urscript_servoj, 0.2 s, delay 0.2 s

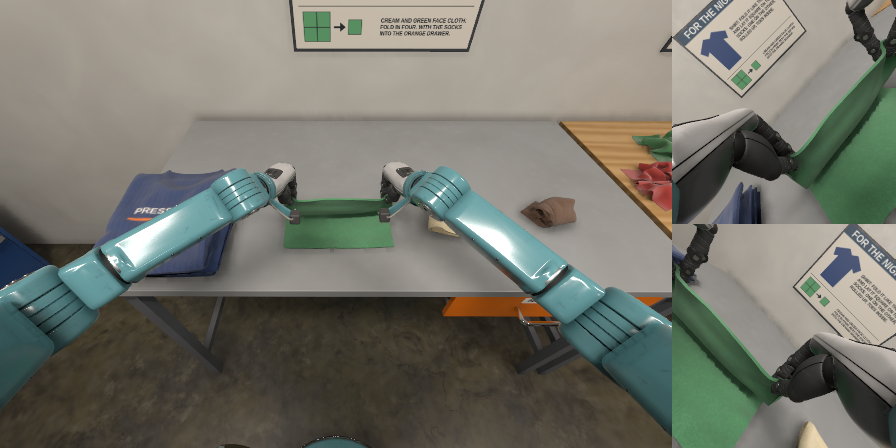R joints 48 24 -49 89 14 -55 39, 630 -120 933, 31 6 -95, 93 20 32, 0, tips 15 40 125, 22 50 126, 4 49 125. L joints 55 27 -61 89 14 -54 50, 625 108 933, 32 -6 -95, -93 20 -32, 0, tips 17 -38 125, 21 -49 125, 4 -47 125. Torso joints 345. Base. Head 0 49. Camera 133 0 1399, 66 0 -75, 0 -100 0
servoj([0.8366, 0.4207, -0.8506, 1.5479, 0.2421, -0.9605, 0.6795]) # right
rq_move(255) # right
set_thumb([0.015, 0.040, 0.125]) # right
set_index([0.022, 0.050, 0.126]) # right
set_middle([0.004, 0.049, 0.125]) # right
servoj([0.9555, 0.4760, -1.0603, 1.5591, 0.2501, -0.9480, 0.8732]) # left
rq_move(255) # left
set_thumb([0.017, -0.038, 0.125]) # left
set_index([0.021, -0.049, 0.125]) # left
set_middle([0.004, -0.047, 0.125]) # left
set_torso([0.345])
set_base([0.000, 0.000, 0.0000])
set_head([0.0014, 0.8498])

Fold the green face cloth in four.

servoj([0.6348, 0.4553, -0.8137, 1.6654, -0.0336, -0.8155, 0.8160]) # right
set_thumb([0.021, 0.080, 0.102]) # right
set_index([0.018, 0.023, 0.111]) # right
set_middle([0.005, 0.035, 0.117]) # right
servoj([0.7645, 0.5185, -1.0271, 1.6706, -0.0667, -0.8391, 1.0330]) # left
set_thumb([0.020, -0.078, 0.102]) # left
set_index([0.018, -0.022, 0.109]) # left
set_middle([0.006, -0.033, 0.117]) # left
